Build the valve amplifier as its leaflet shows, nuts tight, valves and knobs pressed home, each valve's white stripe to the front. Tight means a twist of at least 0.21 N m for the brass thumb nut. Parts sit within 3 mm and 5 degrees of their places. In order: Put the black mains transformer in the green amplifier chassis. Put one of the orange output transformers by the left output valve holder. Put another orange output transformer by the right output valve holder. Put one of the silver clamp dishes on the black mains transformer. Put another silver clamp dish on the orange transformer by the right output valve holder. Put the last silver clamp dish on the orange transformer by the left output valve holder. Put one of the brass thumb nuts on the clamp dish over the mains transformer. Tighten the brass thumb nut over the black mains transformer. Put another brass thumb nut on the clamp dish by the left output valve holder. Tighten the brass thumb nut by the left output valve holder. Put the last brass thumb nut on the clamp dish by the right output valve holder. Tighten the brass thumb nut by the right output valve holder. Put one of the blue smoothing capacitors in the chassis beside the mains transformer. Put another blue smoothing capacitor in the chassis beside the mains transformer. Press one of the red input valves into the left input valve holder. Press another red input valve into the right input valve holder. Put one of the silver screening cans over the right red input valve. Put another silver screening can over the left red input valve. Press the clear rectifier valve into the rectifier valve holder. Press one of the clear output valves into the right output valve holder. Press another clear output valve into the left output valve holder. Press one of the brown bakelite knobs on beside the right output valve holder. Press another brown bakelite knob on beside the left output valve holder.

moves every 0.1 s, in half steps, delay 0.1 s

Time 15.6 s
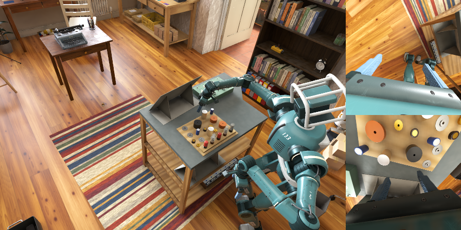C544 R561787557488599506460500408072e636736580 L592771400500600500508500600110e633720337

R496554453491498481500
R499542480
R500522494499500499500
R500506497
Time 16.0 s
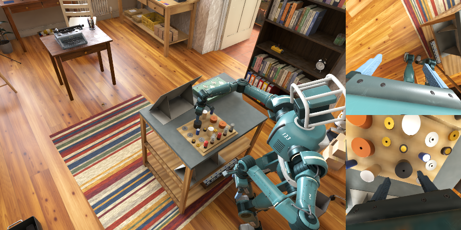C544 R561797549500600500460500408072e631739576 L592771400500600500508500600110e633720337

hold
hold
hold
hold
hold
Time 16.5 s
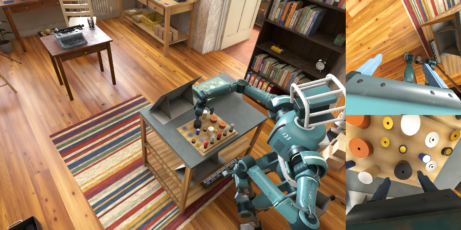C544 R560798548500600500460500408072e631740575 L592771400500600500508500600110e633720337

R499522501
R499546504
R500558503503500500500
R499556501
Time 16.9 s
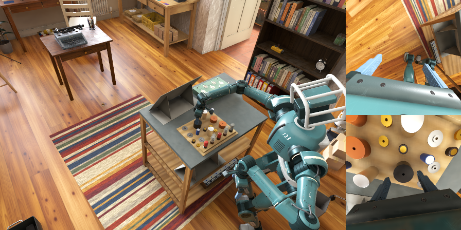C544 R560806549500600501460501408072e630743575 L592771400500600500508500600110e633720337

R500546500
R500532500
R499516501
hold
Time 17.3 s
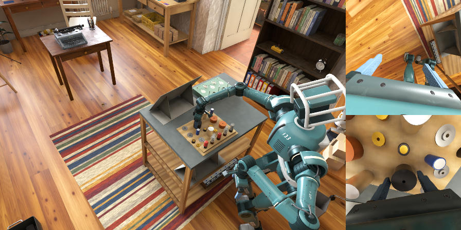C544 R560813549500600501460501408072e630745574 L592771400500600500508500600110e633720337

R500500500
R500500500500500500479
R500500500
hold
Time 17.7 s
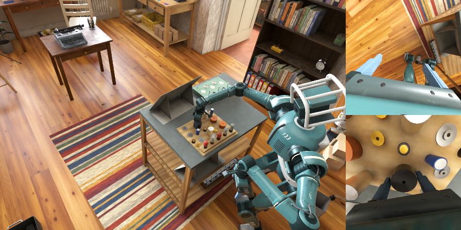C544 R560813549500600501460501408063e630746574 L592771400500600500508500600110e633720337

hold
hold
hold
R500468500
R501436501
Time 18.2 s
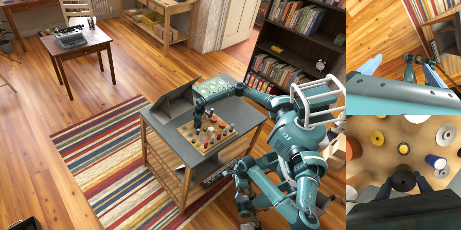C544 R560813549500600501460501408059e630746574 L592771400500600500508500600110e633720337

R500404506
R508394512
R517402535500498500500
R530418557500496500500
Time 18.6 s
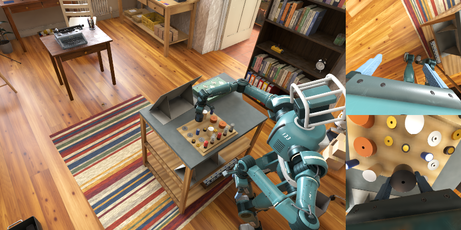C544 R562794551500600501461501408059e632739576 L592771400500600500508500600110e633720337

R539444576499496501500
R544464586499496501500
R547476591500496500500
R548478592500496500500
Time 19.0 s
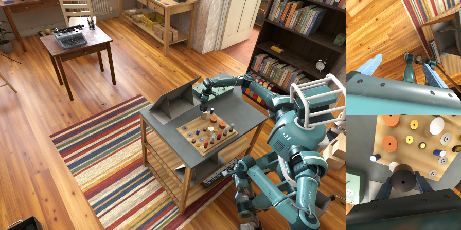C544 R572783570499600501464500407059e646734586 L592771400500600500508500600110e633720337

R550480591500494500500e557488530
R548482592500494500500e555488523
R547482591500496500500e550492519
R548482592500496500500e548496516
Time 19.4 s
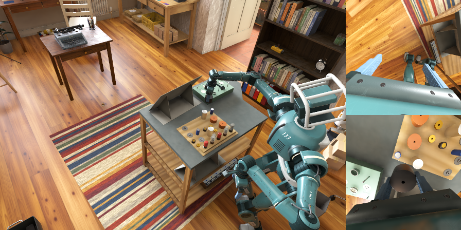C544 R583780590500600500467500406059e658733591 L592771400500600500508500600110e633720337

R548480592500496500500e545496513
R548480592500496500500e539498511
R547480591501494499500e531498507
R548482590e526496504
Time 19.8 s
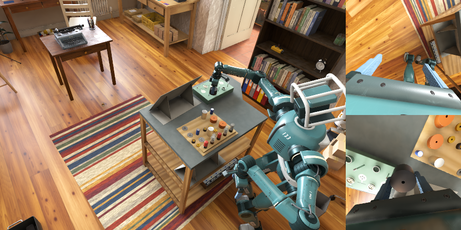C544 R594776610500600500471500404059e667732593 L592771400500600500508500600110e633720336

R550480591500496500500e523494502
R548480592501494501500
R547482591501494501500
R547486588500496500500
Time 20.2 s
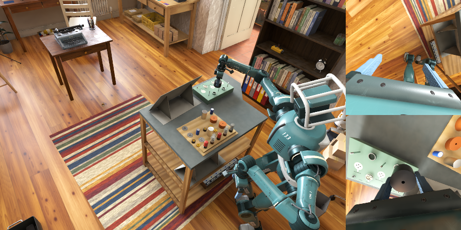C544 R604773628500600500474500403059e670731594 L592771400500600500508500600110e633720336

R541508577500496500500
R531532561
R517540535
R505534510
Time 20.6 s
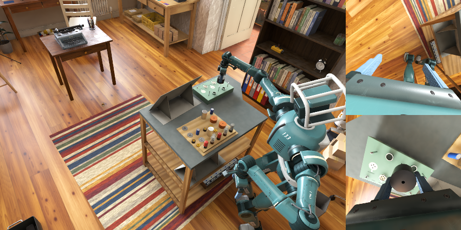C544 R613778644500600499476499403059e669732593 L592770400500600500508500600110e633720337

R499518499
hold
hold
hold
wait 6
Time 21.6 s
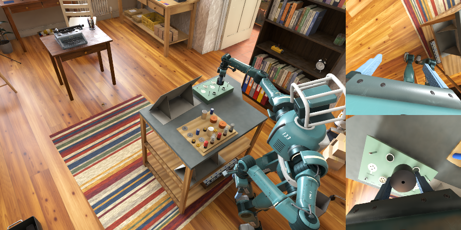C544 R613781643500600500476500403059e669732594 L592771400500600500508500600110e633720337

R501496499
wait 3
R501510499501500499500
R504526498
R504526498
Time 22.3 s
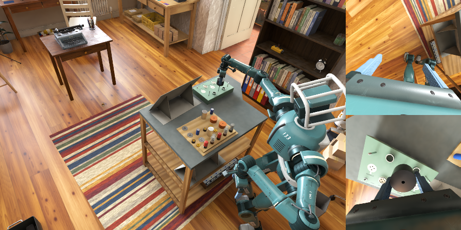C544 R613784643501600500477501403059e670733594 L592771400500600500508500600110e633720337

R503520500
R499526499
R500542500
R500552500
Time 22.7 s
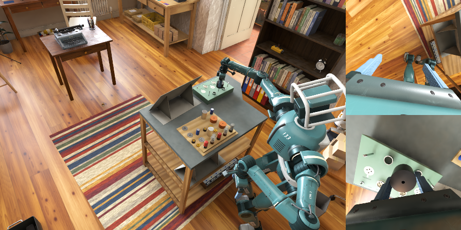C544 R613790643500600500477501403059e670734594 L592771400500600500508500600110e633720337

R500552500
R500540500
R501526499
R501510499
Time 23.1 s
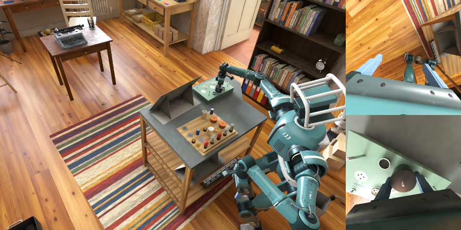C544 R613802643501600500477501403059e669737593 L592771400500600500508500600110e633720337

hold
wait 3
R500500500500500500510
R500500500500500500508
hold
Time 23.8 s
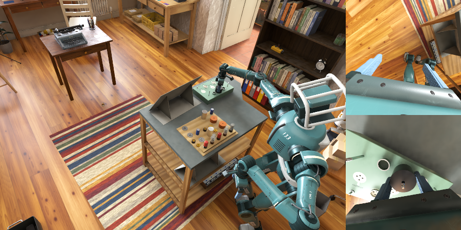C544 R614802643501600501477501403063e669737593 L592771400500600500508500600110e633720337

hold
hold
hold
R500470500
R500438497
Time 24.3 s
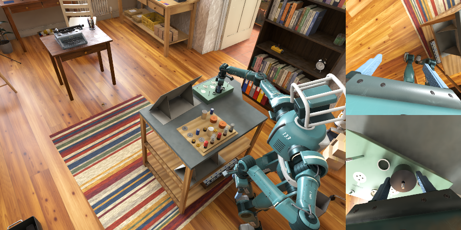C544 R614802643501600501477501403067e669737593 L592771400500600500508500600110e633720337

R501416487
R501414472
R499442442499502499500
R497478414
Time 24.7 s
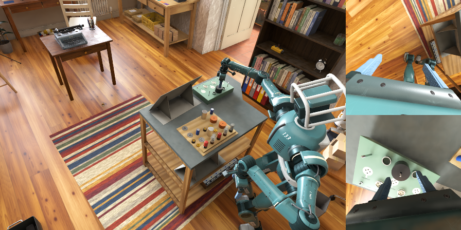C544 R613784639500600501476501403067e675733594 L592771400500600500508500600110e633720337

R498508401500502500500
R499524397500504500500
R499530397
R496532397499502499500
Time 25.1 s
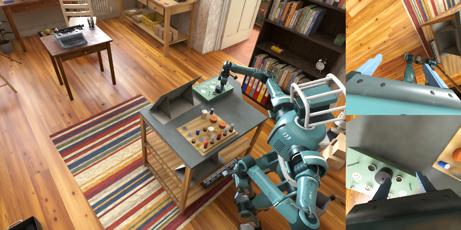C544 R612786617500600501474501403067e684732594 L592771400500600500508500600110e633720337

R496532397497504500500
R499532397
R499532397497502500500
R498532398499502499500
